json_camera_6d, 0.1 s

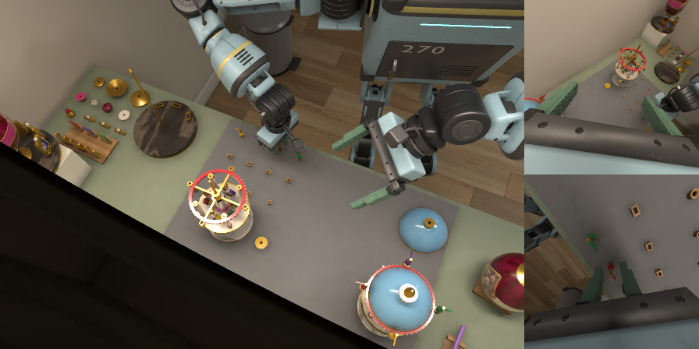R 49 -80 1134, 9 41 91, -67 70 -25, 29. L 158 -1 738, -69 43 58, -20 -88 42, 110. Base. Camera 1051, -9 -41 -91
{"right": {"position": [0.049, -0.080, 1.134], "rotation": [0.741, 0.581, -0.336, -0.665, 0.703, -0.251], "gripper": 0.029}, "left": {"position": [0.158, -0.001, 0.738], "rotation": [-0.696, -0.177, -0.696, -0.199, -0.884, 0.424], "gripper": 0.110}, "base": [0.000, 0.000, 0.000]}

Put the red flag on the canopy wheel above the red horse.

{"right": {"position": [0.051, -0.074, 1.148], "rotation": [0.741, 0.582, -0.336, -0.666, 0.703, -0.251], "gripper": 0.029}, "left": {"position": [0.158, -0.001, 0.738], "rotation": [-0.696, -0.178, -0.696, -0.199, -0.884, 0.424], "gripper": 0.110}, "base": [0.000, 0.000, 0.000]}
